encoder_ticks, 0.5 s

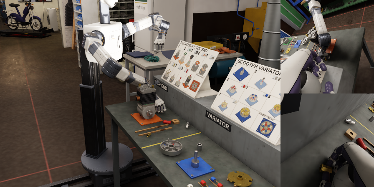R joints 71 36 -114 100 22 -63 123, 543 -147 -5, 7 16 -98, 92 -39 0, 2, tips 18 34 106, 19 57 108, 7 43 68, -10 40 60, -21 39 54. L joints 119 63 -112 125 123 -55 -34, 396 153 322, -1 0 -100, -7 100 0, 15, tips 17 -26 106, 17 -68 107, 7 -43 74, -10 -40 66, -22 -40 59. Torso joints 804. Base. Camera 1137 -1717 787, -40 84 -36, 91 43 -1
2855,2456,751,3188,2297,1327,3442,2,18,34,106,19,57,108,7,43,68,-10,40,60,-21,39,54,3406,2769,776,3466,3451,1425,1659,15,17,-26,106,17,-68,107,7,-43,74,-10,-40,66,-22,-40,59,804,0,0,2048

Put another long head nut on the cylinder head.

2875,2471,762,3221,2318,1308,3425,1,18,35,105,19,55,106,7,45,66,-10,42,59,-21,40,53,3406,2769,776,3467,3451,1425,1659,15,17,-26,106,17,-68,107,6,-43,74,-10,-40,66,-21,-40,59,803,0,0,2048
